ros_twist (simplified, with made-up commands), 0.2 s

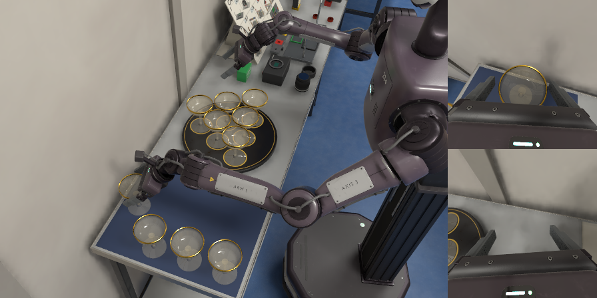R 581 -452 95, 69 5 -72, 7 -100 0, 110. L 790 162 110, 72 -2 -69, -3 -100 0, 110. Camera 443 878 1178, 7 -64 -76, -99 -11 1

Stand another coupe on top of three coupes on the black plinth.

right_twist: {linear: {x: 0.000, y: 0.000, z: 0.000}, angular: {x: 0.00, y: 0.00, z: 0.00}}
right_gripper: {position: 0.110}
left_twist: {linear: {x: 0.016, y: -0.002, z: -0.036}, angular: {x: 0.00, y: 0.02, z: 0.01}}
left_gripper: {position: 0.082}
